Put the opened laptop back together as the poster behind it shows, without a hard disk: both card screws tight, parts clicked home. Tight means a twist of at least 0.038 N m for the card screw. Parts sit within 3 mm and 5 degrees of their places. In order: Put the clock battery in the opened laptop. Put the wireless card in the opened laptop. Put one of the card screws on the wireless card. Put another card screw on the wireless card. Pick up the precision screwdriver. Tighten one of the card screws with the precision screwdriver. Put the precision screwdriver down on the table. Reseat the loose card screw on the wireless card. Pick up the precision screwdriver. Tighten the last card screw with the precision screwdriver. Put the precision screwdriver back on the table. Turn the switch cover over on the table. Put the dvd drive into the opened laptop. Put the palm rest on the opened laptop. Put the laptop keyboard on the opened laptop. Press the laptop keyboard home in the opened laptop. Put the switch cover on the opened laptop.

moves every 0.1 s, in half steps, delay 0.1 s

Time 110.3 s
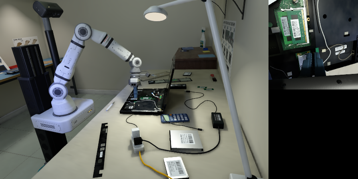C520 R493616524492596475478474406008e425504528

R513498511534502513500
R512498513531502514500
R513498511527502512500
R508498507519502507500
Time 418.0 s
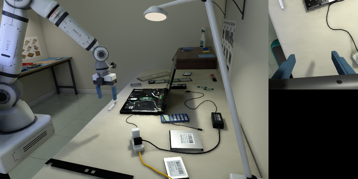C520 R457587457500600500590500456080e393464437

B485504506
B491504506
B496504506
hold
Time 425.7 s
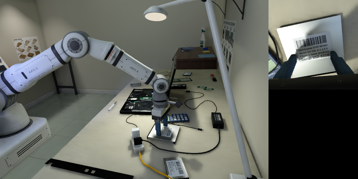C520 R521621431500600500449500414075e444512426

R453504529
R456504526
R462504522
R475504516
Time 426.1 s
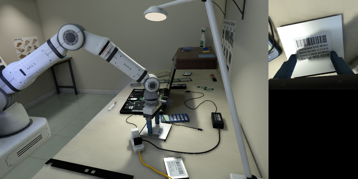C520 R512621436500600500449500414075e440505429

R488504508
R495496502
R492484503
R488462508
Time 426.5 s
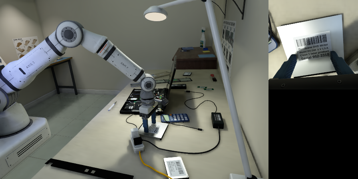C520 R509621438500600500449500414075e438502430

R481444512
R470434517
R467432520
R472444517
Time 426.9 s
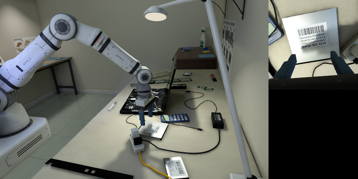C520 R504610441500600500448500414075e432494431

R481462512
R492482505
R497494501
hold
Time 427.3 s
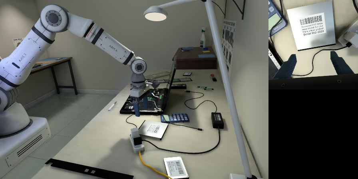C520 R500602444500600500449500414075e426488432

R500500500
R499500502500500500460
R496500505500494500460
R492500510500484500460
R485500518500466500460
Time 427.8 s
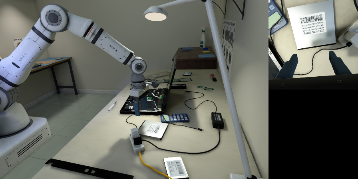C520 R499602444500600500451500413065e426488432

R480502525500452500462
R476504529500442500500
R473504531500438500500
R473506531500436500500
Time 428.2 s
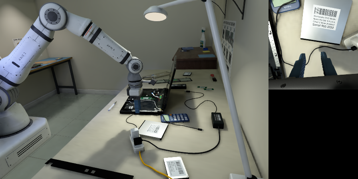C520 R495602450500600500486500401029e424486434

R476508529500438500500
R476510529500438500500
R473512531500438500500
R473514531500436500500
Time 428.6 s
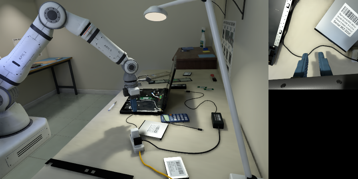C520 R489605457500600500538500407022e422484439

R473516531500436500500
R475520533500436500500
R473526532500434500500
R473534532500438500500
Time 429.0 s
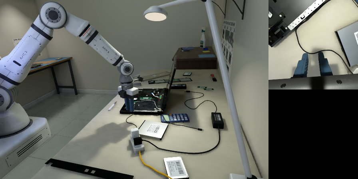C520 R483609464500600500577500436022e421485443

R474542529500444500500
R481550523500458500500
R485552516502474501500
R492544510502488501500
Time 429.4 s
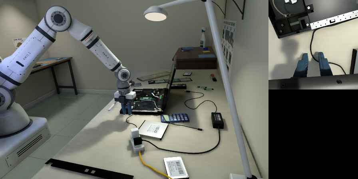C520 R479618469500600500592500462022e423488447

R497534503500496500500
R500522500
R500512500
hold
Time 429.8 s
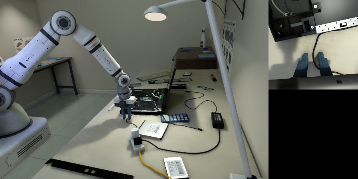C520 R479624469500600500594500465022e426492449

hold
R500502500
R500500500500500500497
R500500500500500500496
R500500500500502500508
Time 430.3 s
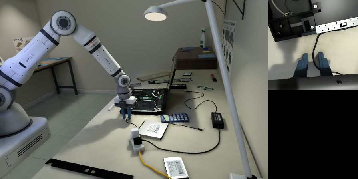C520 R479624469500600500594500465021e426492449

R500500500500502500497
R500500500500500500500
hold
R500500500500500500497
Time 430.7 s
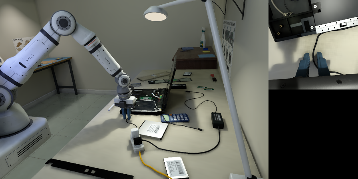C520 R479624470500600500594500465015e426492449

hold
R500500500500500500497
hold
R500500500500500500497
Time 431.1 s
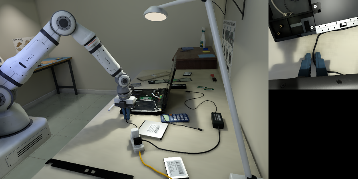C520 R479624470500600500594500465010e426492449

hold
R500502500500500500497
R500500500
hold
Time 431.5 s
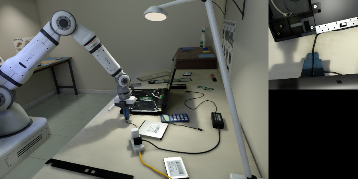C520 R479624470500600500594500465002e426492449

hold
R500496500
R501488498500500500508
R506478496
R512470492500500500508
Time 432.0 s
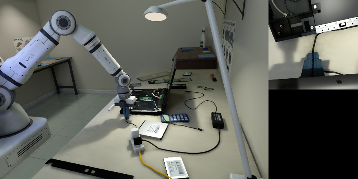C520 R479623470500600500594500465003e426491448

R522464487
R527462485
R525468486
R517478489
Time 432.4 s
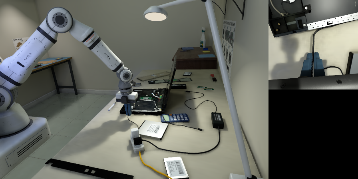C520 R483615467500600500594500465003e424488445

R508488495
hold
R500500500
hold
hold
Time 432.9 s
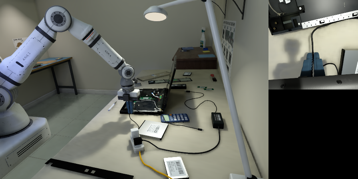C520 R485613466500600500594500465003e424488444

R506496496
R512488492500502500500
R519478484500504500500
R526470478500506500500
R533464474500508500500
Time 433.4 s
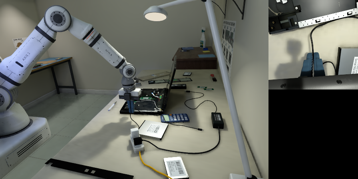C520 R487611464500600500593500464003e424487443

R537462471500508500500
R537462469500508500500
R540466468500506500500
R544474469500504500500
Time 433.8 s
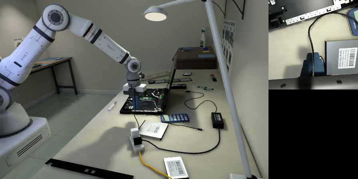C520 R495603458500600500591500458003e424487439

R546484468500504500500
R549490465
R550496463
R549498465
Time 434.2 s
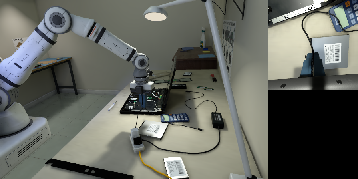C520 R506598450499600500590501456003e430492434

R549502467
R546510468
R541518471
R535522475
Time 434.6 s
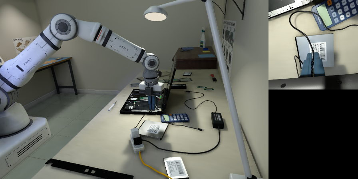C520 R515599443499600500590501456003e434497432

R530520477
R523516483
R515512489
R506506496
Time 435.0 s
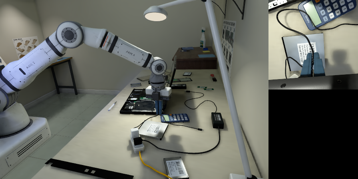C520 R521603439499600500590501456003e439504429

hold
hold
hold
R506506496
R514516490
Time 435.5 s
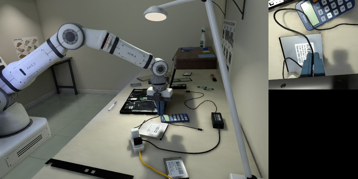C520 R522604438500600500590500456003e440505429

R523528485
R529534481
R532536478
R533538476
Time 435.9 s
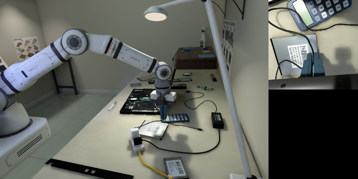C520 R527609435499600500590501456003e443511428

R526538482
R518536487
R509534493
R504534495
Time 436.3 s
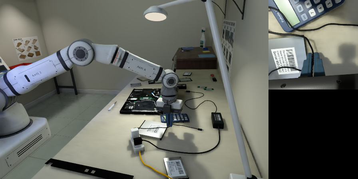C520 R532617431499600500590501456003e448521426

R503526497
R503518497
hold
R500502500
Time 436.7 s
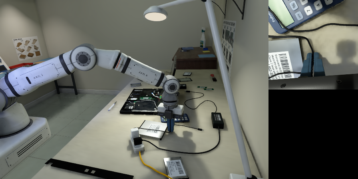C520 R533623430499600500590501456003e449526425

hold
hold
R500500500500500500515
R500500500500500500513
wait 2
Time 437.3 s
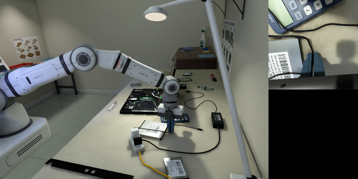C520 R533623430500600500590500456011e449526425

hold
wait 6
R500492500
R500482500
R500464500
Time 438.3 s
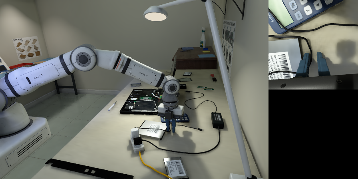C520 R533623430499600500590500456016e449526425

R498452499500502500540
R493448502500508500540
R488454504500520500540
R478468507500538500540
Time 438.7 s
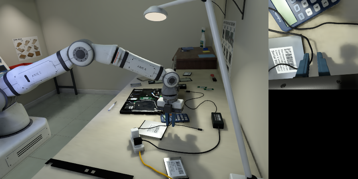C520 R533614430500600500589500453017e447520425

R469478510500552500534
R463484512500558500500
R463486512500560500500
R463488512500560500500
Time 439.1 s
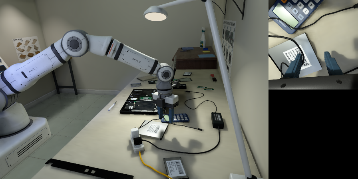C520 R527609432500600500567500426053e443510426

R462486511499560502500
R462486511499562502500
R463486512502562501500
R464488510502560501500
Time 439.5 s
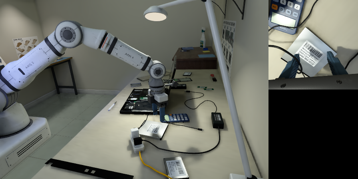C520 R519606435500600500528500404060e438502428

R464488510500558500500
R473490509500546500500
R481492506500530500500
R490496503499516502500
